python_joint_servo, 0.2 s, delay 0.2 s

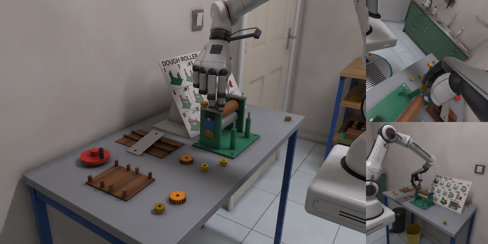R joints 9 16 101 2 100 -158, 514 36 168, 0 0 -100, -31 95 0, 16, tips 20 47 175, 34 85 177, 9 83 177, -14 57 91, -30 56 82. Torso joints 483. Base. Camera 51 882 496, 54 -76 -38, -81 -58 1
arm.servo_j([0.163, 0.286, 1.756, 0.028, 1.748, -2.762])
arm.gripper.move(0.016)
arm.move_thumb(0.020, 0.047, 0.175)
arm.move_index(0.034, 0.085, 0.177)
arm.move_middle(0.009, 0.083, 0.177)
arm.move_ring(-0.014, 0.057, 0.091)
arm.move_little(-0.030, 0.056, 0.082)
torso.move(0.483)
base.move(0.000, 0.000, 0.000)

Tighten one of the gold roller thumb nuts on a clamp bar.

arm.servo_j([0.219, 0.042, 2.057, 0.411, 1.225, -2.120])
arm.gripper.move(0.001)
arm.move_thumb(0.024, 0.065, 0.171)
arm.move_index(0.033, 0.078, 0.175)
arm.move_middle(0.008, 0.076, 0.174)
arm.move_ring(-0.015, 0.057, 0.085)
arm.move_little(-0.029, 0.057, 0.077)
